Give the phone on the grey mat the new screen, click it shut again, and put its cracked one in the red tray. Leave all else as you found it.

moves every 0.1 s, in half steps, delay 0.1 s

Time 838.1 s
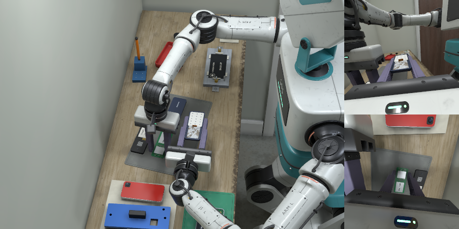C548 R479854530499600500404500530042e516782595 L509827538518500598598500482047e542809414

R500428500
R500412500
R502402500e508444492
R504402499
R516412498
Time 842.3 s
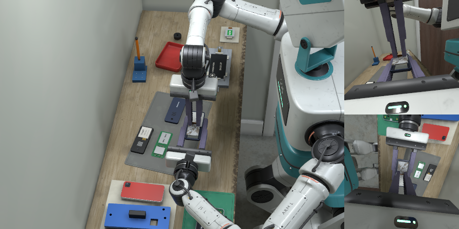C548 R507819529500600500402500518013e521763602 L509827538518500598598500482047e542808415

hold
hold
R497500523
R493500551500502500500
R491500578500504500500
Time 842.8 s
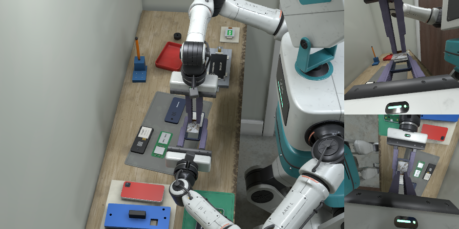C548 R507817532500600500402500518013e522763607 L509827538518500598598500482047e542808415

R489500595500506500500
R487500604500506500500
R487500604502504500500e536510584
R487500604502504500500e541508579
R487500606502506500500e544512574
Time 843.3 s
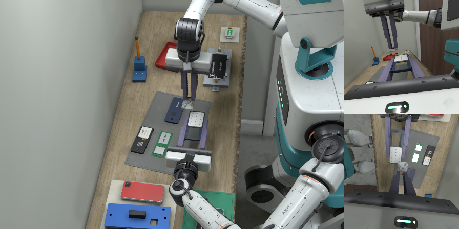C548 R504817555500600499402500522013e528765625 L509827538518500598598500482047e542808415

R487500606502506500500e547516571
R489500603502506500500
R489500603502506500500
R487500604500506500500
R487500606500506500500
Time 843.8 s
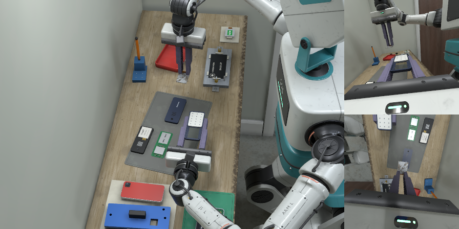C548 R500817584500600500404500527013e541770644 L509827538518500598598500482047e542808415

R487500606502504500500
R487500604502504500500
R487500604502506500500
R487500606502506502500e541506526
R487502604502506502500e538504522
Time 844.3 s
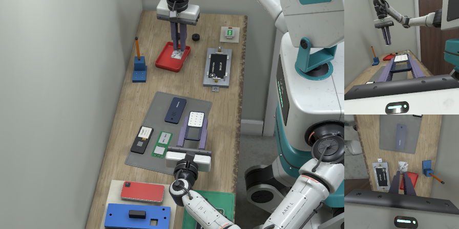C548 R497817612500600500405500532013e553775655 L509827538518500598598500482047e542808415

R486508602
R489522595500504500500
R491548576500504500500
R494572553502504500500
R496590528
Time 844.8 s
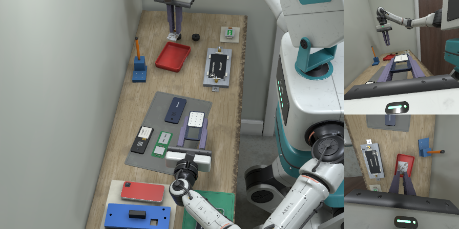C548 R493823638500600499407500536013e562778660 L509827538518500598598500482047e542808415

R498596511
R500580502
R500556500500500502500
R500528498
hold
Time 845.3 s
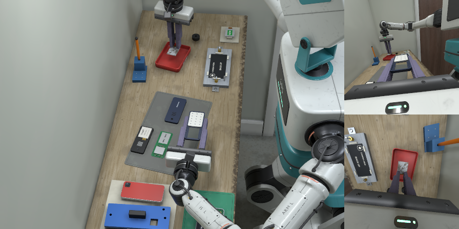C548 R493844642500600500407500537013e565784662 L509827538518500598598500482047e542808415

R500500500
R500500500
R500504500
R498520498500502500500
R495534497
R495534497500502500500
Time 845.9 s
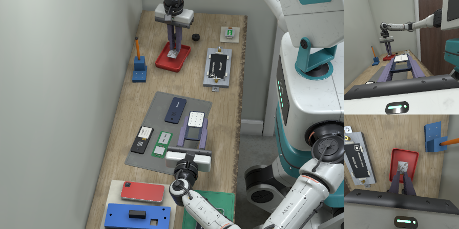C548 R493847642500600500407500537013e565785662 L509827538518500598598500482047e542808415

R498524498500502500510
hold
R500502500
hold
hold
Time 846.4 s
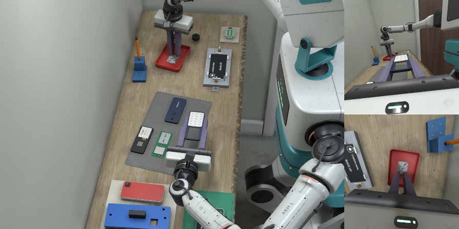C548 R492852641500600500408500538013e564786662 L509827538518500598598500482047e542808415

hold
hold
hold
R500476500
R502452502
R514438509500498500500
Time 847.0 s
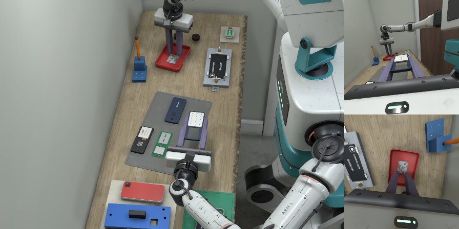C548 R492849641500600500408500538023e564786662 L509827538518500598598500482047e542808415

R533440519500496500527
R557458534500492500500
R576480546500488498500
R586494552500488498500
R588500554500488500500
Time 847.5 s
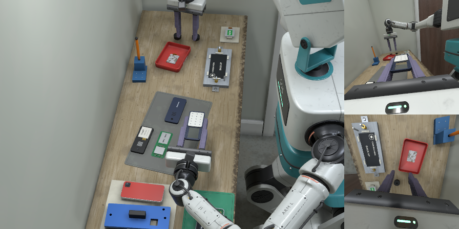C548 R506838650500600500405500532050e576785665 L509827538518500598598500482047e542808415

R591502555500488500500
R591502555500488498500
R591500555500488498500e585522495 Le500500500
R590500553500488498500
R586508552500488498500
